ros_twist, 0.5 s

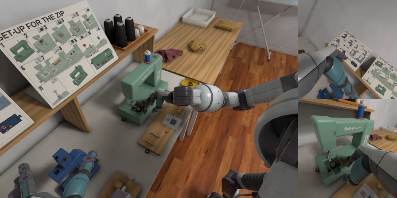R 613 96 114, 26 33 -91, 80 -60 1, 18, tips 21 31 153, 23 84 155, 9 55 93. L 420 599 455, 87 -37 -32, -42 -90 -9, 119, tips 21 13 152, 30 -130 154, 6 -130 154. Base. Camera 160 566 850, 50 -48 -72, -68 -73 1

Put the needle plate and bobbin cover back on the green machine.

right_twist: {linear: {x: -0.056, y: -0.044, z: -0.005}, angular: {x: 0.09, y: -0.12, z: 0.43}}
right_gripper: {position: 0.018}
right_thumb: {thumb_x: 0.000, thumb_y: 0.000, thumb_z: 0.000}
right_index: {index_x: 0.000, index_y: 0.000, index_z: 0.000}
right_middle: {middle_x: 0.000, middle_y: 0.000, middle_z: 0.000}
left_twist: {linear: {x: 0.000, y: 0.000, z: 0.000}, angular: {x: 0.00, y: 0.00, z: 0.00}}
left_gripper: {position: 0.119}
left_thumb: {thumb_x: 0.000, thumb_y: 0.000, thumb_z: 0.000}
left_index: {index_x: 0.000, index_y: 0.000, index_z: 0.000}
left_middle: {middle_x: 0.000, middle_y: 0.000, middle_z: 0.000}
cmd_vel: {linear: {x: 0.000, y: 0.000}, angular: {z: 0.000}}
